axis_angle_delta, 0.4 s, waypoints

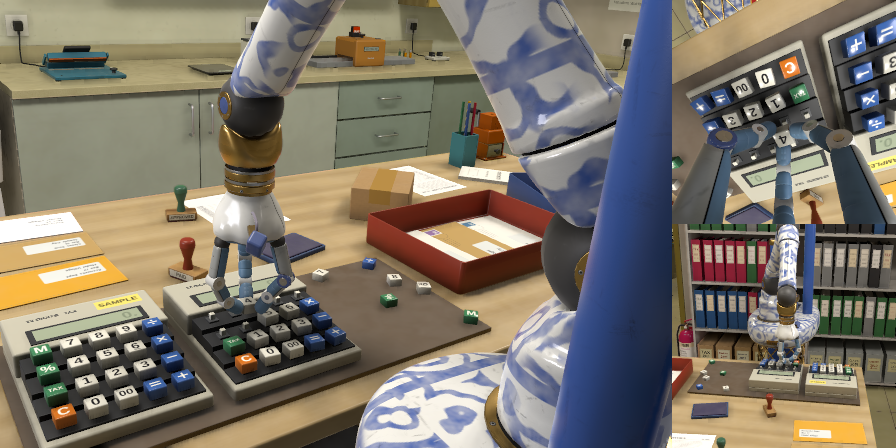R 457 147 87, 0 1 -100, 73 68 1, 19, tips 0 -19 146, 14 8 145, -16 9 146. Base. Camera -241 437 487, 80 -48 -36, -49 -87 6

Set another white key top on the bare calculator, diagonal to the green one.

position: 0.0 0.1 -0.6; rotation: -0.15 -0.05 0.99 1.3; gripper: 0.5; thumb: 0.0 0.5 -0.2; index: -0.2 0.0 0.0; middle: 0.5 -0.7 -0.3
base: 0.0 0.0 0.0
